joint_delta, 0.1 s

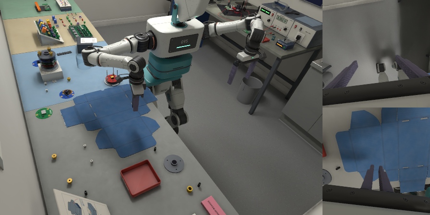R joints 84 82 -66 111 -84 107 -46, 370 -422 129, 0 0 -100, -97 26 0, 16. L joints 122 29 -103 81 -63 98 -129, 492 155 234, 0 0 -100, 0 -100 0, 128. Torso joints 295. Base. Camera 1139 -828 948, -59 44 -68, 50 86 11

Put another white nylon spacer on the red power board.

R500503501503501499501500 L502502501504500499502500 B512500500
